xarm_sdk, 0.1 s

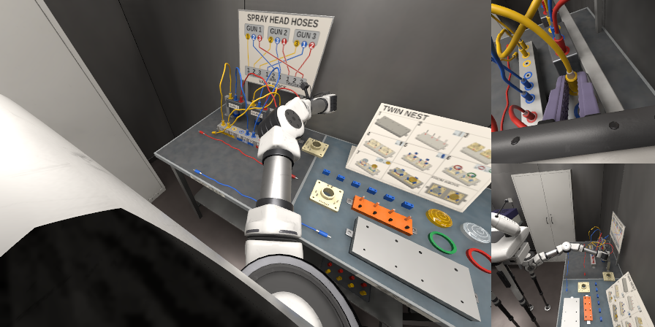R 949 286 172, 17 87 -46, 98 -18 1, 13. Base. Camera 234 41 596, 56 36 -74, 53 -85 0
arm.set_servo_cartesian([948.9, 286.3, 172.3, 178.9, -62.4, 80.4])
arm.set_gripper_position(102)
base.move(0.0, 0.0, 0.0)

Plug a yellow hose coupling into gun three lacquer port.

arm.set_servo_cartesian([949.0, 286.4, 175.6, 180.1, -60.6, 79.4])
arm.set_gripper_position(4)
